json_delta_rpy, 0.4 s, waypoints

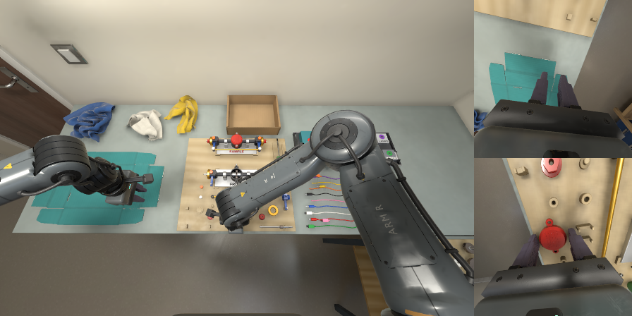R 273 3 26, 0 -1 -100, 100 -1 0, 59. L 348 331 172, 0 0 -100, -100 1 0, 23. Base. Head 0 66. Camera 219 0 769, 41 0 -91, 0 -100 0

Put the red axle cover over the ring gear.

{"right": {"position": {"x": 0.1, "y": 0.0, "z": 0.6}, "grip": 0.20}, "left": {"position": {"x": 0.0, "y": 0.0, "z": 0.1}}, "base": {"forward": 0.1, "left": -0.1, "turn_left": 0.0}}
